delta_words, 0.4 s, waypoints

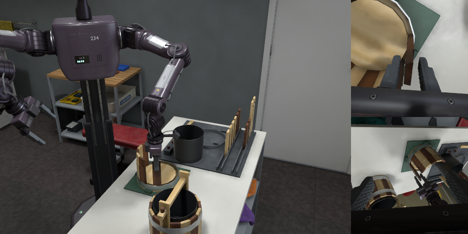R -476 563 1032, 47 82 32, 7 -40 91, 110. L -90 812 1149, 0 100 0, 1 0 -100, 27. Base. Camera 1778, -1 45 89, 100 1 0

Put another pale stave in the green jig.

R left 1 tipaway 0 L right 11 up 46 away 9 cw 4 B500500500
